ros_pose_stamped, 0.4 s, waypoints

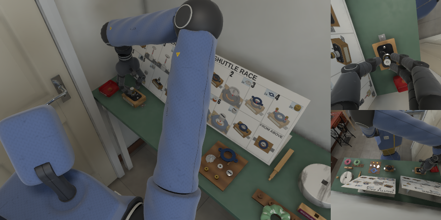R 660 217 84, 0 0 -100, -78 63 0, 22, tips 0 -23 177, 15 21 178, -15 21 178. Base. Camera -47 -351 930, 57 32 -76, 42 -90 -6
pose: {position: {x: 0.6601, y: 0.2172, z: 0.0844}, orientation: {x: -0.430, y: 0.903, z: -0.001, w: 0.000}}
gripper: {position: 0.0220}
thumb: {thumb_x: 0.0000, thumb_y: -0.0232, thumb_z: 0.1765}
index: {index_x: 0.0152, index_y: 0.0213, index_z: 0.1778}
middle: {middle_x: -0.0152, middle_y: 0.0212, middle_z: 0.1778}
base: {forward: 0.0000, left: 0.0000, turn_left: 0.000}

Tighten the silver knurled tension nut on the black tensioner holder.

pose: {position: {x: 0.6609, y: 0.2185, z: 0.0847}, orientation: {x: -0.538, y: 0.843, z: -0.004, w: 0.001}}
gripper: {position: 0.0221}
thumb: {thumb_x: 0.0000, thumb_y: -0.0232, thumb_z: 0.1766}
index: {index_x: 0.0152, index_y: 0.0214, index_z: 0.1776}
middle: {middle_x: -0.0152, middle_y: 0.0216, middle_z: 0.1779}
base: {forward: 0.0000, left: 0.0001, turn_left: 0.000}
